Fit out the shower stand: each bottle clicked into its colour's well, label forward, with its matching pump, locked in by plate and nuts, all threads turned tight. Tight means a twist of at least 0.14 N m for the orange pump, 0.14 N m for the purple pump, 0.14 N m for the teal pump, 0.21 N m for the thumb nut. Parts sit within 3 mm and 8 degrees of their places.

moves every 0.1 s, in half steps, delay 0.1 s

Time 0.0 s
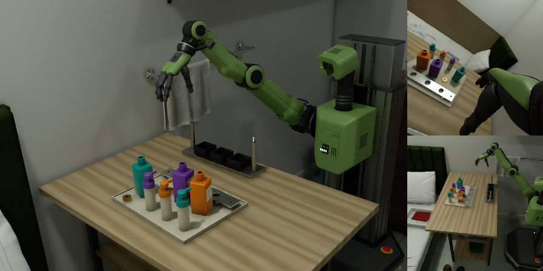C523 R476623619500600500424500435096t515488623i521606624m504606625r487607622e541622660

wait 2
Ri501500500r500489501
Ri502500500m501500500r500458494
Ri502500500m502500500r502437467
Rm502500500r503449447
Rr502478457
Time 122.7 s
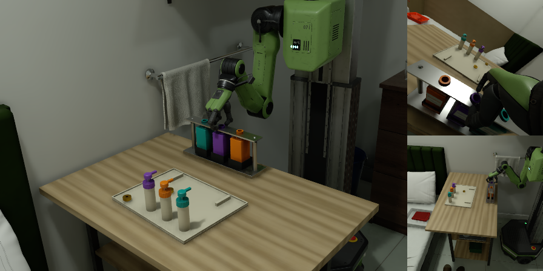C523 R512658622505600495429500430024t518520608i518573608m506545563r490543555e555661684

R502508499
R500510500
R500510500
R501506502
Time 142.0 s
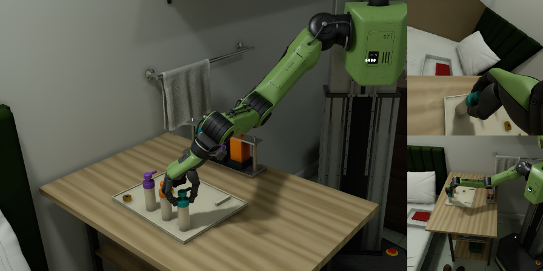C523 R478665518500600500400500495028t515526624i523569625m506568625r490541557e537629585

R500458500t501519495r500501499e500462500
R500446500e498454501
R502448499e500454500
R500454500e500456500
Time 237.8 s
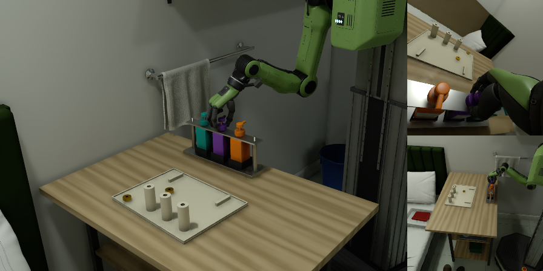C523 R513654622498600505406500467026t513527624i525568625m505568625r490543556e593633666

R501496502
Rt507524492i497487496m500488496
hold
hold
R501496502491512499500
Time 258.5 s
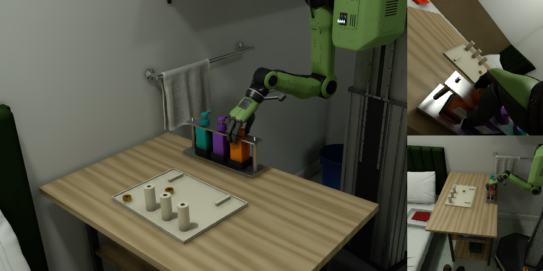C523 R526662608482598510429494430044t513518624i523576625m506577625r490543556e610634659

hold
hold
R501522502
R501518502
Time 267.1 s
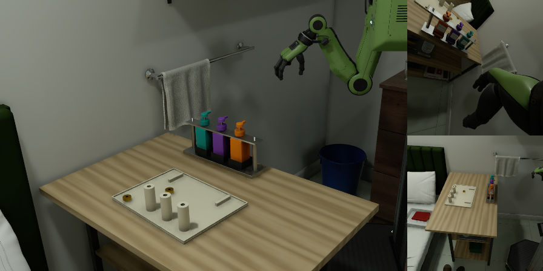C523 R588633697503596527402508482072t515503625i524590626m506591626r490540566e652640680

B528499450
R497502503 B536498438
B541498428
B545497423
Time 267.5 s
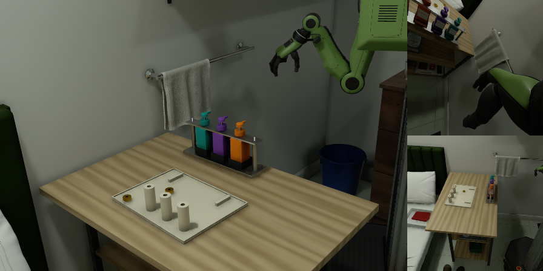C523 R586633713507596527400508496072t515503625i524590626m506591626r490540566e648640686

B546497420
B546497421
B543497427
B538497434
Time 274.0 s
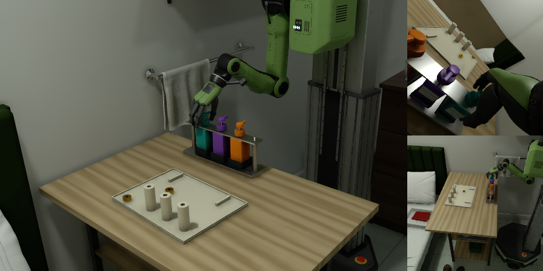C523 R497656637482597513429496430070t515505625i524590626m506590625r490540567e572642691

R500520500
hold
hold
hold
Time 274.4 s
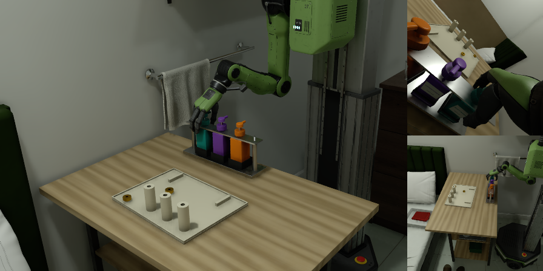C523 R497661637481597513429495430070t515504625i524590626m506590625r490540567e574641692

Rt500507500i500492500m500492500
Rt500511500i500489500m500488500
Rt500511500i500489500m500488500
Rt500510500i500488500m500488500
Rt500509500i500495500m500495500
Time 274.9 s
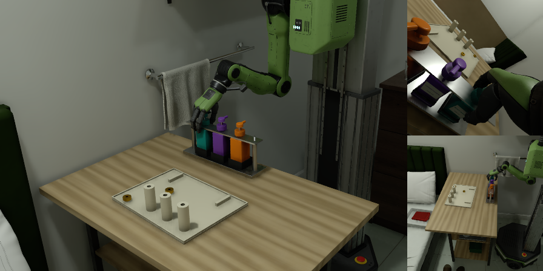C523 R497661637481597513429495430051t515514625i524580626m506579625r490540567e574641692

Rt500507499i500496499m500496499r500500499
Rt502528493i499487497m500487496r500500497
Rt504545483i498477494m500478492
Rt505548479i497474493m499475490r500500497
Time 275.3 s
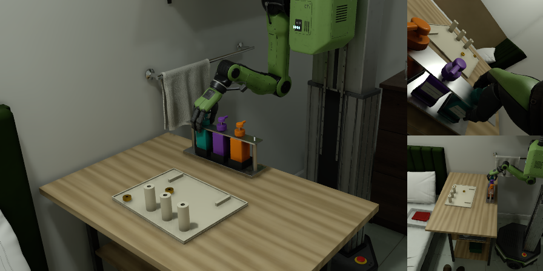C523 R497661637481597513429495430044t515518625i524577625m506577625r490540565e574641692

Rt505550478i497470492m499471489r500500497
Rt505549478r500500497
Rt505546481i497472492m499473490r500500497
R502500499t504541485i497476494m499477492r500500497
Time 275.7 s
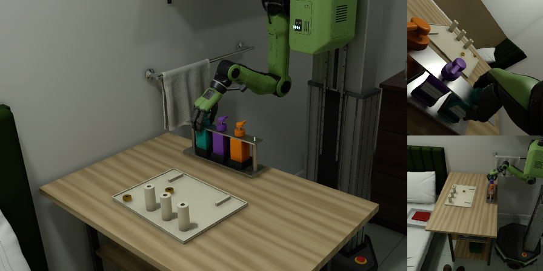C523 R497661637481597513429495430043t515518625i524576626m507576625r490540561e574641692

R502500499500500500500t503534489i498480495m499481494
R502496499t502526493i499485497m500485496r500501497
Rt502522495i499486498m500487497
Rt502521496i499487498
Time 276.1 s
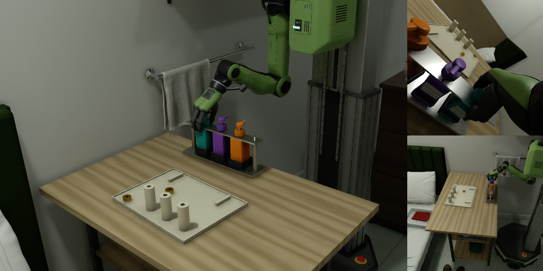C523 R497661637482597513429496430044t515517624i524576626m506576626r490541557e574641692

Rt502522495r500501499
Rt502527494i499485497m499485496
Rt503533491i498482496m499482494r500502499
Rt504538488i498479495m499479493
Rt504539487i498478495
R503500501
R503504501
R503512501t504537488i498480495m500480493
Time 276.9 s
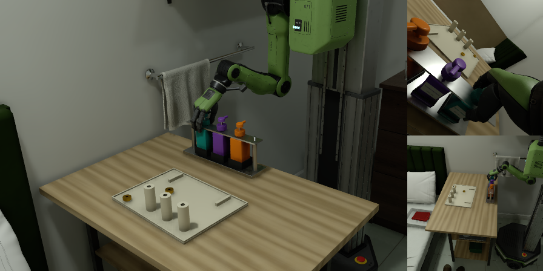C523 R497661637481597512429495430044t515517624i524576626m506576626r490543556e574641692

R505520502t504535489i498481495m500481493
R505526502t504533491i498482496m500482494
R506532504t504532491
R506534504t503533491
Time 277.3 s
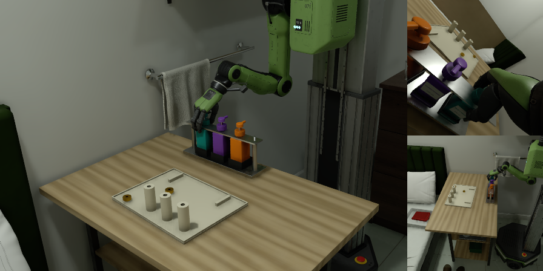C523 R497661637480597511429494430044t514517624i523576625m506576625r490543556e575641693

R506534504502500495500t504534490i499481496
Rt505538488i498478495m500479494
Rt505542485i498476494m500477492
Rt506544484i498475494m500476492
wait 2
R503526503t506542485
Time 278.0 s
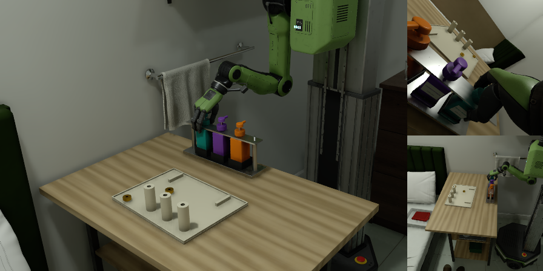C523 R497661637480597511429493430043t514518624i523576625m506576625r490543556e575641693

R503522501t505541485i498476494m499477492
R503516501t505540487i498477495m499478493
R503510501t505539487i498478495
R501506502t505538488i499478495m500479494
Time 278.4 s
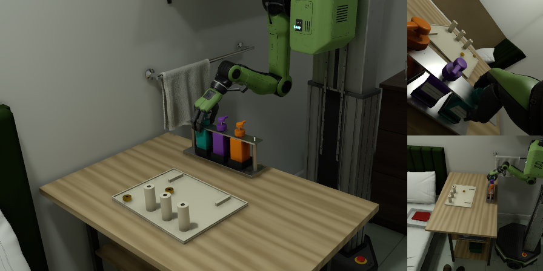C523 R497661637481597512429494430043t514518624i523576625m506576625r490543556e574641692

R501502502t504537488i499479495m500480494
Rt504536489
Rt503535490i498480496m500481494
Rt503534490i498481496
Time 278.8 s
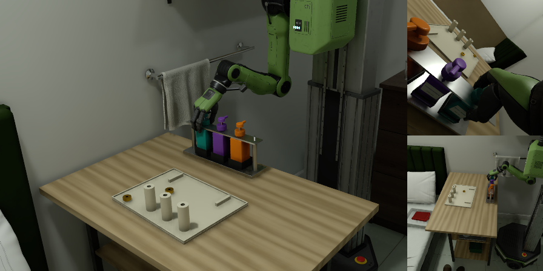C523 R497661637481597512429495430044t515518624i524576625m506576625r490543556e574641692

hold
Rt503533491m499482495
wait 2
R502500499
R502496499
R500494500500500500500
hold
R503494501
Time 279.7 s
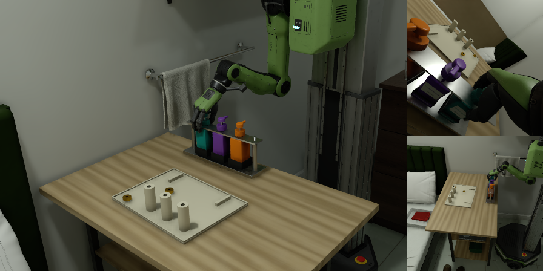C523 R497661637482598512429496430044t515517624i524576625m506576626r490543556e574641692

hold
hold
R501494502t502532491i498483496
Rt502531491m500483494
R499496503
hold
Rt501532491m499483495
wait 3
R501498502
hold
R503500501
hold
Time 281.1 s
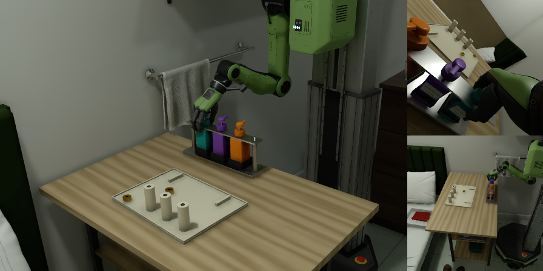C523 R497661637481597512429495430044t515517624i523576625m506576626r490543556e574641692

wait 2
Rt500517497i499491499m500491498
Rt501500500i500500501m500499500
Rt500499500i500501500m500501500
R500500500t500497500i500502500m500502500
Rt500497500i500503500m500503500
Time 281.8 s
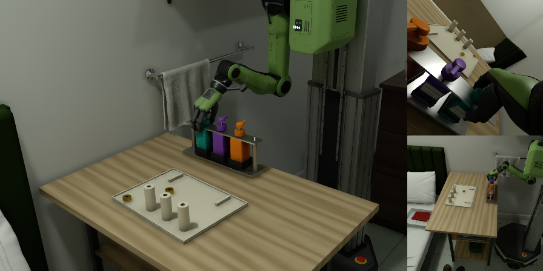C523 R497661637481597512429495430048t515515624i524578626m506578626r490543556e574641692

Rt500492500i500507500m500507500r500499502
Rt500488499i500512499m500512499r500499505
Rt500491499i500508499m500509499r500499505
Rt500496500r500499505
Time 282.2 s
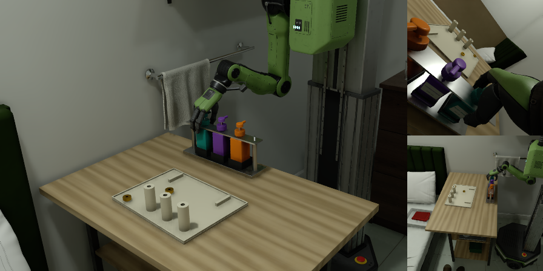C523 R497661637482597512429495430067t515506624i524588626m506588625r490542559e574641692

Rr500499505
Rr500499504
Rm500499500r500499503
Rr500499502
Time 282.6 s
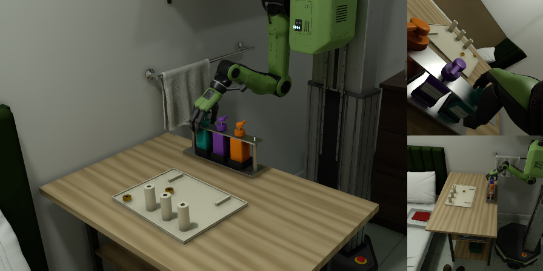C523 R497661637482597512429495430071t515504624i524589625m506590625r490541565e574641692

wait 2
R502480499
R502458499
R500434500500502500500
R500424500
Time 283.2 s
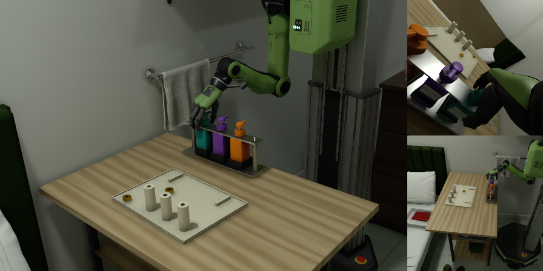C523 R497657637481597512429495430070t515504624i524589625m506589625r490540566e573641691

R500432500500502500500
R500450500
R500474500
R500490500
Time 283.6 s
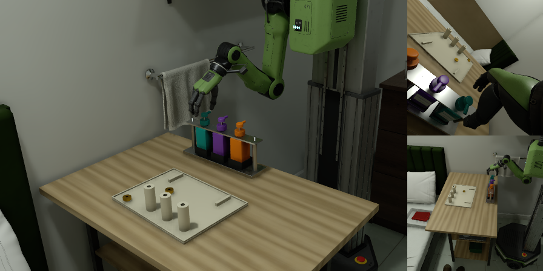C523 R497643637481597513428495431070t515504624i524589625m506589625r490540566e565642686

R500498500500500500500
hold
hold
Rt500498500i499503500m500495499
Rt500494501i496508501m499478491
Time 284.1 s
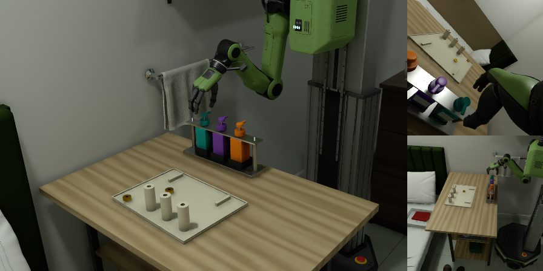C523 R497642637481597513428495431070t515504624i524589625m506589625r490540566e564642686

Rt501488500i494513500m499459470
Rt500487498i493512498m500462456
Rt500491498m501479461
hold
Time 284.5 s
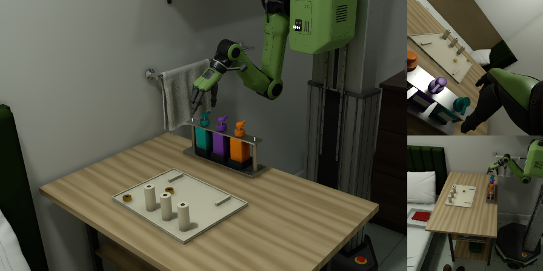C523 R497642637481597513428495431068t515493624i518603625m505549596r490540566e564642686

hold
Rm500500498
R497500499t501508501i500497500
R483496494506494504500t501516501i500489500
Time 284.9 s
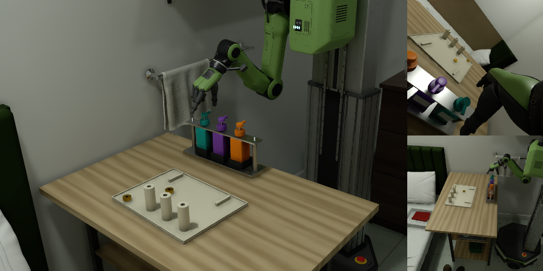C523 R497642637481597513428495431069t515488623i515602625m506544575r490540566e564642686

R464494484511486506500t500515501i500490500
R440500464513482506500t500512500i500493499
R424508444512484502500t500513500i500491499
R421524426502492495500t500514500i500489500
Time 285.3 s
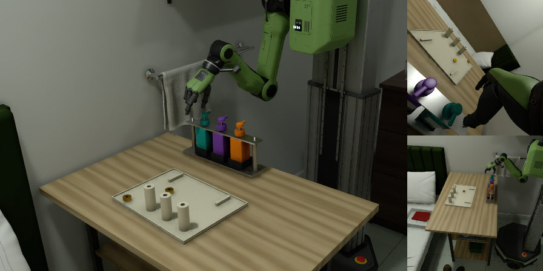C523 R488642632477596518435498424046t515506624i515589626m506544574r490540566e558641681

R427540415495502487500t500511500i500488500
R439554406488510481500t500503500i500496500
R450560402486512480500t501518497i502481497m500500498r500500498
R460564400487510479500t500502500i500496500m501500500r500501500
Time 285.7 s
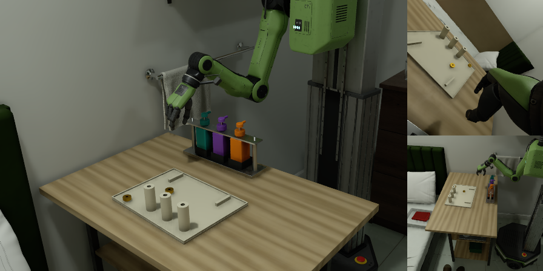C523 R474651614487598515433502426028t515518624i515578625m506544574r490540566e547637666

R465564397489506483500t501516497i501482497m500500499r500500499
R472564397491502484500t499493501i498506501m500500501r500500501
R478562397493498488500i499506501
R484558401494496490500
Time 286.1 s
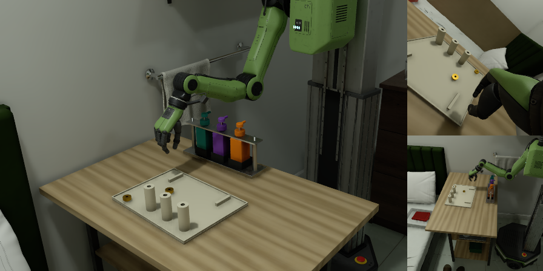C523 R467664594500600509431507427014t515526624i516567625m506544574r490540566e540630653

R491554407495494493500
R496548415495494498500
R498540425494494500500
R501530444494496502500
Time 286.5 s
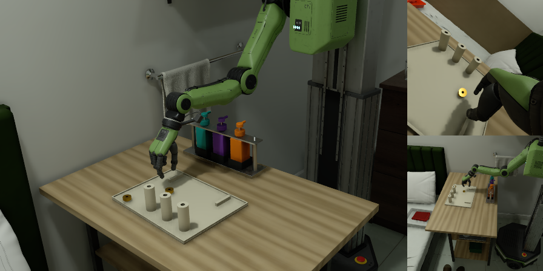C523 R465674575504600506435508424024t515520624i515574626m506544574r490540566e533621641

R502520462496496501500
R503510481
hold
hold
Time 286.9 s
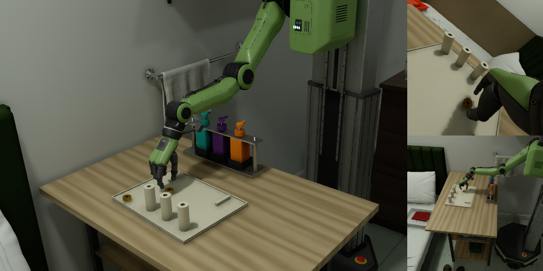C523 R465678568504600505437506423024t515520624i515574626m506544574r490540566e529615635

hold
R502508499
R501516497
R501524497498502501500
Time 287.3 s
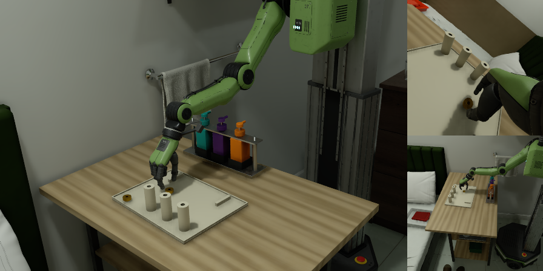C523 R465679568503600504437506423024t515520624i515574626m506544574r490540566e529615635

R502524499
R501522502
R500516500
hold
